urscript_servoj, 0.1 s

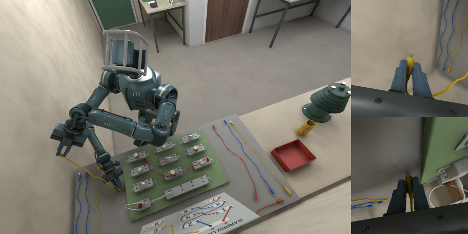R joints 77 4 -104 68 66 -19 33, 570 163 27, 41 69 -59, -78 61 17, 12. L joints 112 28 -73 88 77 -79 101, 572 56 444, 71 -29 -64, -32 68 -66, 12. Torso joints 370. Base. Camera 538 630 1005, -48 -36 -80, -50 86 -9
servoj([1.3417, 0.0718, -1.8176, 1.1789, 1.1433, -0.3274, 0.5785]) # right
rq_move(227) # right
servoj([1.9560, 0.4831, -1.2730, 1.5411, 1.3353, -1.3848, 1.7603]) # left
rq_move(227) # left
set_torso([0.370])
set_base([0.000, 0.000, 0.0000])

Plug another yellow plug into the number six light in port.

servoj([1.3417, 0.0715, -1.8173, 1.1788, 1.1419, -0.3281, 0.5793]) # right
rq_move(254) # right
servoj([1.9520, 0.4927, -1.2725, 1.5534, 1.3341, -1.3837, 1.7626]) # left
rq_move(254) # left
